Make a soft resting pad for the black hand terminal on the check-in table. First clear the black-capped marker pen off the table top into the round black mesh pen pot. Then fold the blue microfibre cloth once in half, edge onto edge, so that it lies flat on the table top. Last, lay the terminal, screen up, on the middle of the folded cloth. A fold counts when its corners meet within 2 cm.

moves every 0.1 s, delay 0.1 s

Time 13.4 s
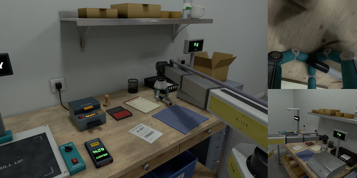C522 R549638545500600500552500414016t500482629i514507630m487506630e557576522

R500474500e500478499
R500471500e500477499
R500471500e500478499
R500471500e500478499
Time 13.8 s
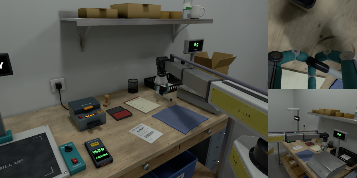C522 R549629545500600500552500414016t500482629i514507630m487506630e557566522

R500472500e500478499
R500472499e500478499
R500472499e500478499
R500473500e500478499
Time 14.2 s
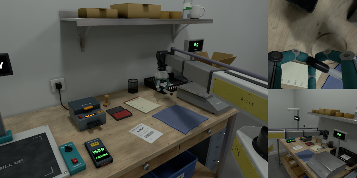C522 R549619545500600500552500414016t500482629i514507630m487506630e557556522

R500478500e500478500
R500486500e500486499
hold
hold
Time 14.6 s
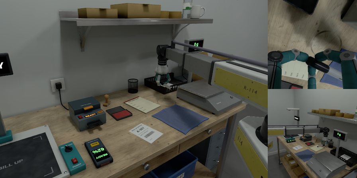C522 R549611545500600500552500414016t500482629i514507630m487506630e557550522

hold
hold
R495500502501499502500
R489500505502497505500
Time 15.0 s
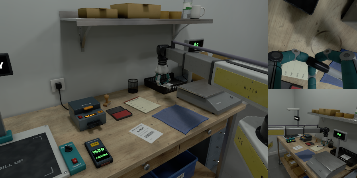C522 R549612545500600500552500414016t500482629i514507630m487506630e557550522

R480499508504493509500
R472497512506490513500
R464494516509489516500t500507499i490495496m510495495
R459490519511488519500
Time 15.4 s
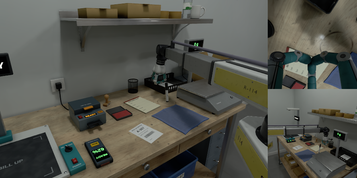C522 R539611550484599506560514421001t500489626i507502625m493502626e556550523

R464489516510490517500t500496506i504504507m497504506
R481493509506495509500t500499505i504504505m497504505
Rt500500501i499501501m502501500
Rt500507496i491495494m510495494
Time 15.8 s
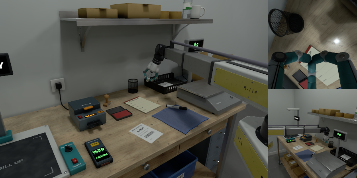C522 R526607556465593514564534431005t500488632i509505631m492505631e555550523

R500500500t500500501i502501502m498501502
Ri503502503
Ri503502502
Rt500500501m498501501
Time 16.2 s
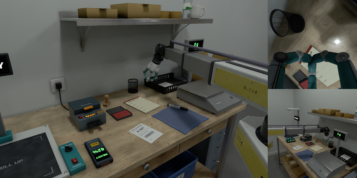C522 R526607556465593514564534431005t500489632i509505632m491505632e555550523

R501500498t500498500i502502500m498502500
R505501494500499498500t500495500i505503500m495503500
R511503487499497496500t500491500i508505500m492505500
R519504476499496494500t500489500i509505500m491505500
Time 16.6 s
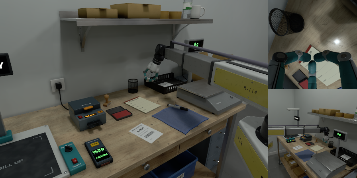C522 R528608554467593514565533432012t500485633i512507632m488507633e556550521

R525505468499495492500t500489500i510506500m490506500
R528505464498494490500t500489501i510506500m490506500
R528505464497494490500t500492501
R529505464497494490500
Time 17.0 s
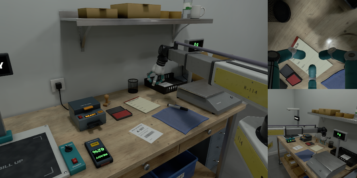C522 R539610540478597509574523437039t500472633i524514632m476514633e560550509

R529503464497494490500t500499499i502501500m498501500
R529503465497494491500t500500499
R528502466497495491500
R525501469497496492500
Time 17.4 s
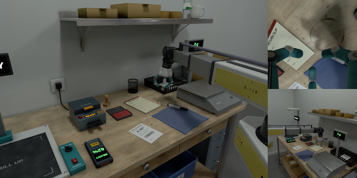C522 R552611524491599504582510443045t500469633i526515632m473515633e565550497

R520501475497496493500
R514501483498497495500
R508500490499499497500
hold
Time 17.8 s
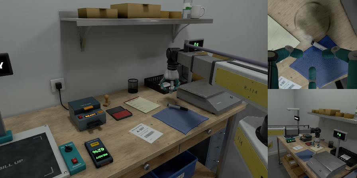C522 R560612515499600500585501447045t500469633i526515632m473515633e567550490

hold
hold
hold
R500501499
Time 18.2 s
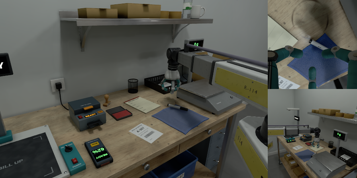C522 R560612514500600500585500447045t500469633i526515632m473515633e567550490

R500506500e500506500
R500514500e500514500
R500522500e500520500
R500527500e500522500
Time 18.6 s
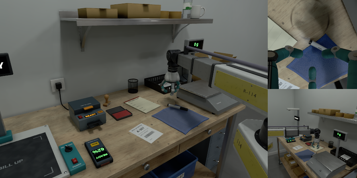C522 R561617514500600500585500447045t500469633i526515632m473515633e567555490

R500528500e500522500
R500529500e500522500
R500529500e500522500
R500525500e500522500
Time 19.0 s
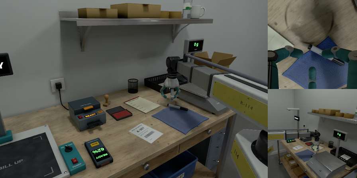C522 R561627514500600500585500447045t500469633i526515632m473515633e567566490

R500518500e500518500
hold
hold
hold
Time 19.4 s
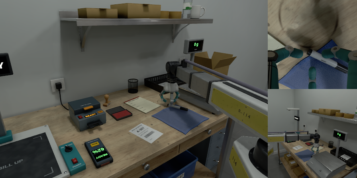C522 R561632514500600500585500447045t500469633i526515632m473515633e567570490

hold
hold
R500502500
R500507500e500507500
R500514500e500514500
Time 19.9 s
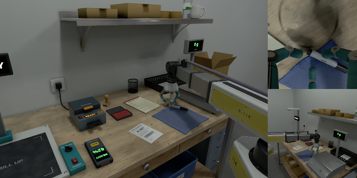C522 R561633514500600500585500447045t500469633i526515632m473515633e567571490

R500517500e500517500
R500513500e500514500
R500506500
hold
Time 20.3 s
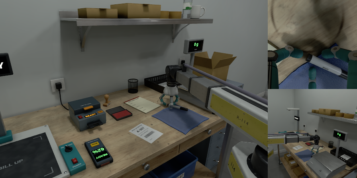C522 R561638514500600500585500447045t500469633i526515632m473515633e567577490

hold
Rt500499500m501500500
Rt500503500i497498500m504498500
Rt500506500i494496500m507496500
Rt500510500i491495500m509495500
Rt500511500i490494500m510494500
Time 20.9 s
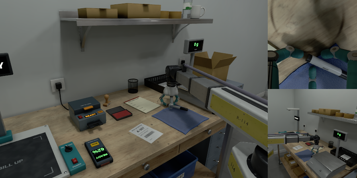C522 R561638514500600500585500447036t500473633i523513633m478513633e567577490

Rt500511500i490494500m510494500
Rt500509500i491495500m505497500
Rt500500499i499499499m502499499
Rt500503496i490495493m510494493
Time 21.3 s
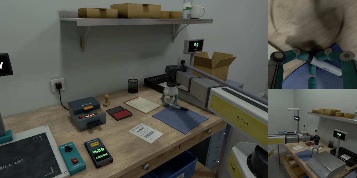C522 R561638514500600500585500447017t500484634i515508634m485509634e567577490

Rt500509492i483491487m518490487
Rt500513492i480489485m521488485
hold
hold
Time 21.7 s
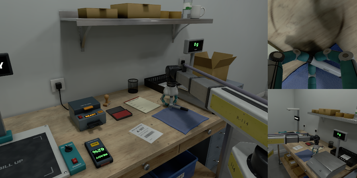C522 R561638514500600500585500447014t500484632i514506632m487506633e567577490

hold
R500498500t500512492
R500493500e500493500
R500486500e500486500
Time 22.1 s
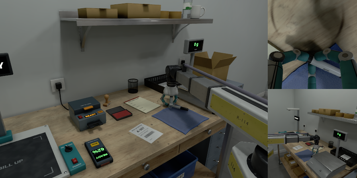C522 R561637514500600500585500447014t500484632i514506632m487506633e567575490

R500480500e500481500
R500480500e500481500
R500486499e500487500
hold
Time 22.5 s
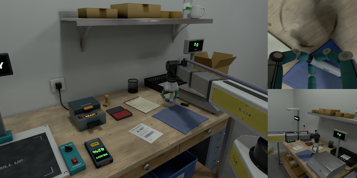C522 R561630514500600500585500447014t500484632i514506632m487506633e567568490

R500500500
hold
hold
hold
R500496500e500497500
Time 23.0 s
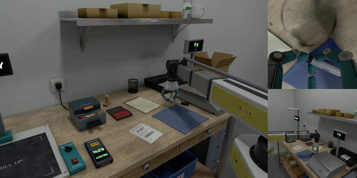C522 R561629514500600500585500447014t500484632i514506632m487506633e567568490

R500489500e500489500
R500481500e500482500
R500474500e500478500
R500471500e500477500
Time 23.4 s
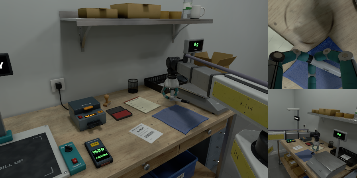C522 R561623514500600500585500447014t500484632i514506632m487506633e567561490

R500471500e500478500
R500473500e500478500
R500478500e500478500
R500487500e500487500
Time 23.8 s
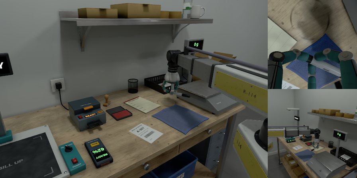C522 R561613514500600500585500447014t500484632i514506632m487506633e568551490

hold
hold
hold
hold
R495500503500499502500
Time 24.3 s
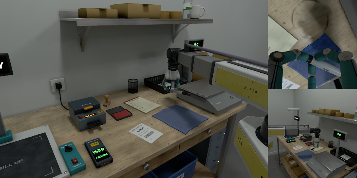C522 R561612514500600500585500447014t500484632i514506632m487506633e568550490

R490499507501497504500
R481499514503496507500
R473498521505495510500
R466497527506494513500
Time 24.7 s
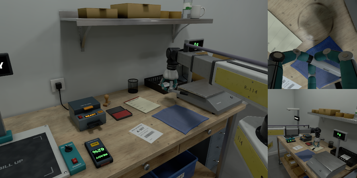C522 R554611519492600503587508451014t500484632i514506632m487506633e566550494

R462495530507493514500
R461492531508494515500
R461489531508495515500
R462487531508495515500
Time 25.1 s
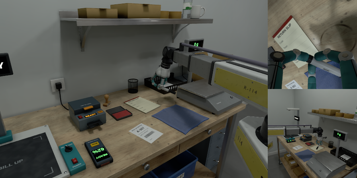C522 R537609532471595511587531461014t500484632i514506632m487506633e562550502

R463485531509496515500
R464483531509498515500
R465481531508498515500
R466479532508499515500
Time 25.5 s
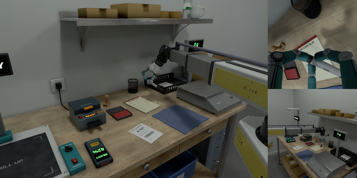C522 R518601547448582521577557472014t500484632i514506632m487506633e558550511

R468478533509500515500
R470476533508501515500
R471475533508502515500
R473473534508504515500
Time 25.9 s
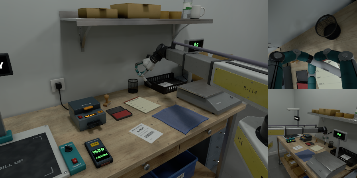C522 R506592560433568530565573478014t500484632i514506632m487506633e554550520

R475472535507505516500
R478471536506506516500
R480471536505506515500
R485475531504506513500
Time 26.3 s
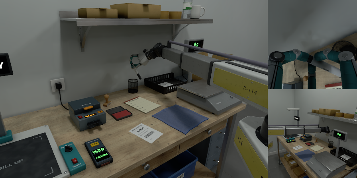C522 R495580576422548541545588482014t500484632i514506632m487506633e550550529

R490480525503505511500
R494485516502504508500
R496491510501503505500
R498496504
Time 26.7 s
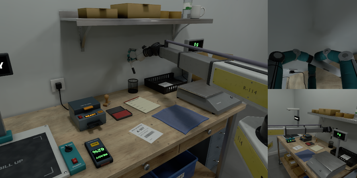C522 R491572586420535548530594482014t500484632i514506632m487506633e548550533

hold
hold
hold
R500503500e500503500
R500509500e500509500
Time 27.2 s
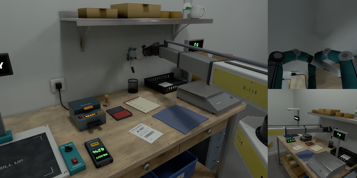C522 R490571586420534549529594482014t500484632i514506632m487506633e548551533

R500516500e500516500
R500522500e500520500
R500527500e499522501
R500529500e499522501
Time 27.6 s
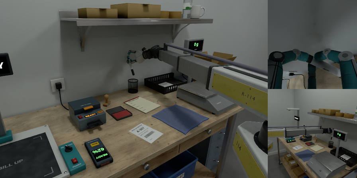C522 R490579586420535548530594482014t500484632i514506632m487506633e548559533

R500527500e499522501
R500525500e500522500
R500525500e500522500
R500524500e500522500
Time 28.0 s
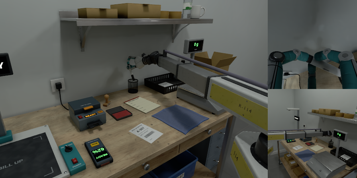C522 R490590586420536548531593481014t500484632i514506632m487506633e548569534

R500524500e500522500
R500525500e500522500
R500524500e500522500
R500524499e500522500
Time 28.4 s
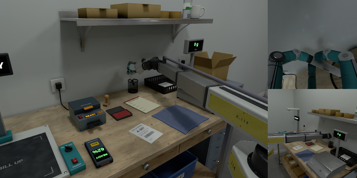C522 R490600587420536548531593481014t500484632i514506632m487506633e548579534

R500522499e501522499
R500517500e501520499
R500509500e501512500
R501502500
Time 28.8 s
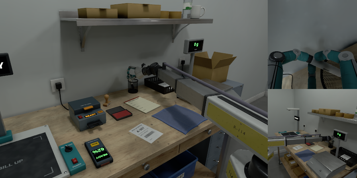C522 R490608586420534548529594482014t500484632i514506632m487506633e548587533

hold
hold
hold
Rt500509494i485493490m515492489
Rt500503498i494497497m506497497
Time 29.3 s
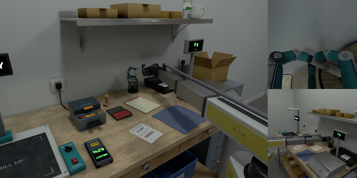C522 R490608586420534549529594482014t500484632i514506632m487506633e548587533

Rt500499500i499500500m501500500
Ri500500499m500500499
Rt500499500i500500499m500500499
Ri500500499m500500499
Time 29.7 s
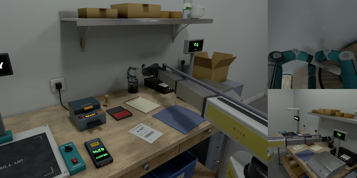C522 R490608586420534549529594482018t500482632i515507633m485507634e548587533

Rt500497499i502501499m498501499
Rt500493500i506504499m493505499
Rt500492500i507506499m492506499
Rt500496501i505505500m495504500
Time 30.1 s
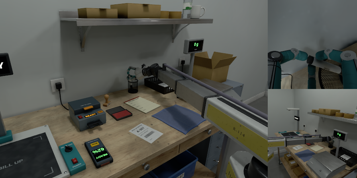C522 R490608586420534549529594482030t500476632i520510632m480511632e548587533

Rt500500501i502502501
hold
Rt500501500i499500500m501500500
Ri499500500
hold
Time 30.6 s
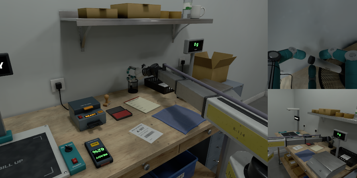C522 R490608586420534549529594482033t500476633i521512633m479512633e548587533

hold
R500498500
R500493500e500494500
R500486500e500487500
R500479500e500481500
R500473500e501478500
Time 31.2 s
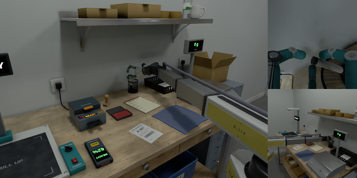C522 R490604586420534549529594482033t500476633i521512633m479512633e548582533

R500471500e501477499
R500472500e501478499
R500474500e500478500
R500475500e500478500
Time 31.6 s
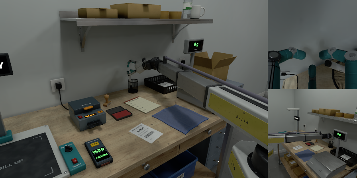C522 R490593586419532549528595483033t500476633i521512633m479512633e548571533

R500475500e500478500
R500475500e500478500
R500476500e500478500
R500477500e500478500
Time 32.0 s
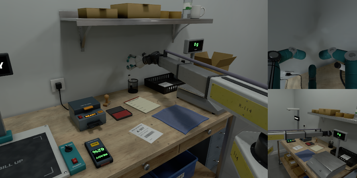C522 R490583587419533549528595483033t500476633i521512633m479512633e548561533

R500482500e499479500
R500490499e499487500
hold
R499500500
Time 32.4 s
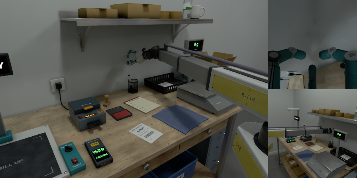C522 R491577586420534549529594482033t500476633i521512633m479512633e548556533

hold
hold
hold
Rt500499502i494497502m506496502
hold
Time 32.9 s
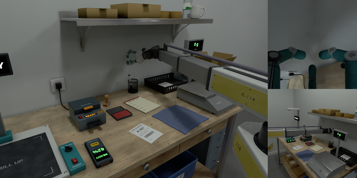C522 R490577586419534549529594482031t500475633i520512633m480512633e548556533

Rt500499502i494496502m506496502
Rt500500502i494496502m507497502
Ri493496501m507497501
Rt500500501i493496501m507496501
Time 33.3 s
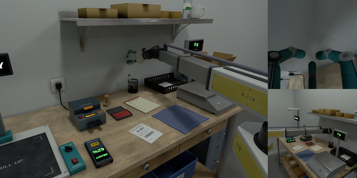C522 R490577586419534549529594482020t500475636i513507636m488507636e548556533

Rt500499501i494497501m505497501
Rt500499501i497499502m502498502
Rt500499501i500500503m500500503
Ri502501504m498501504
Rt500499501i502501504m498501504
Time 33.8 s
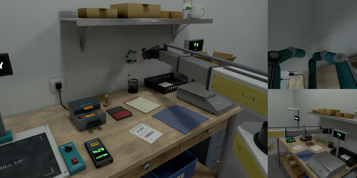C522 R490577586419534549529594482017t500473637i510506641m490506641e548556533

Ri503502504m497502504
R501500499i503502504m497502504
R504503495501498497500t500499501i504502504m496502504
R509508488503496494500t500497504i503502503m497502503
R517514477505494488500t500492507
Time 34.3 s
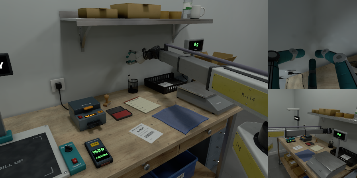C522 R492578584420537547534593485025t500472640i514508646m486508646e550556532

R524521468506491483500t500491507
R528524464506489481500
R529524464505489482500
R531523465505490482500
